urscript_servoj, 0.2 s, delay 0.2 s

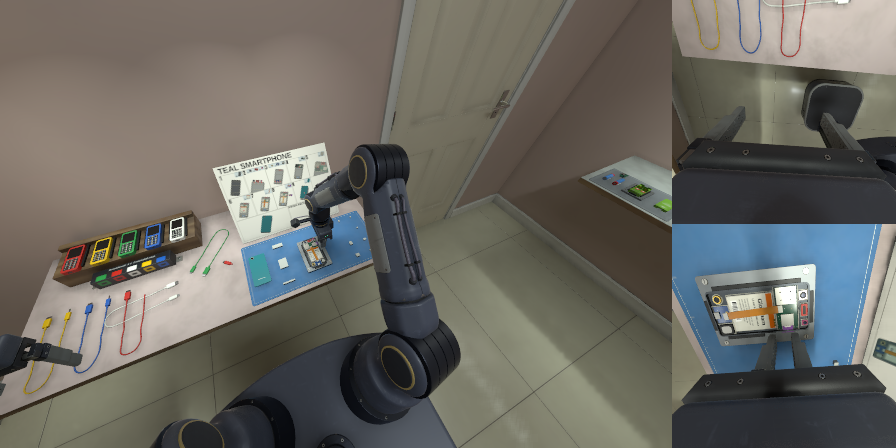R joints -6 53 -9 87 -19 42 -75, 532 -186 23, 0 0 -100, 100 0 0, 21. L joints 31 4 -5 101 -17 63 -30, 324 470 225, 0 0 -100, 0 -100 0, 110. Torso joints 527. Base. Head -24 50. Camera 43 -30 735, 59 -26 -76, -40 -92 0
servoj([-0.1093, 0.9249, -0.1547, 1.5203, -0.3353, 0.7338, -1.3037]) # right
rq_move(207) # right
servoj([0.5468, 0.0731, -0.0918, 1.7672, -0.3047, 1.1078, -0.5271]) # left
rq_move(0) # left
set_torso([0.527])
set_base([0.000, 0.000, 0.0000])
set_head([-0.4148, 0.8697])

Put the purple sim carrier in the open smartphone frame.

servoj([-0.1104, 0.9407, -0.1503, 1.4903, -0.3323, 0.7485, -1.3033]) # right
